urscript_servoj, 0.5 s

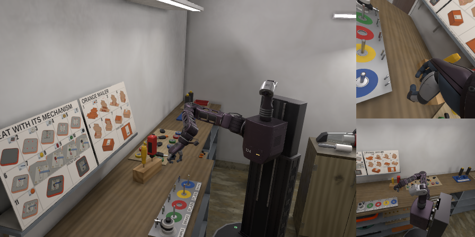R joints 112 73 -116 130 55 -71 77, 451 -263 107, 0 0 -100, 97 -23 0, 11, tips 14 23 91, 15 56 91, 6 37 62, -8 33 56, -18 33 50. Torso joints 557. Base. Camera 1317 777 817, -61 -73 -32, -77 63 4
servoj([1.9486, 1.2666, -2.0176, 2.2634, 0.9662, -1.2388, 1.3513])
rq_move(221)
set_thumb([0.014, 0.023, 0.091])
set_index([0.015, 0.056, 0.091])
set_middle([0.006, 0.037, 0.062])
set_ring([-0.008, 0.033, 0.056])
set_little([-0.018, 0.033, 0.050])
set_torso([0.557])
set_base([0.000, 0.000, 0.0000])

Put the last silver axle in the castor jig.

servoj([1.9708, 1.6759, -1.9448, 2.2385, 1.0124, -1.2523, 1.0212])
set_thumb([0.015, 0.023, 0.091])
set_index([0.015, 0.057, 0.091])
set_middle([0.006, 0.037, 0.063])
set_ring([-0.009, 0.034, 0.055])
set_little([-0.018, 0.033, 0.049])
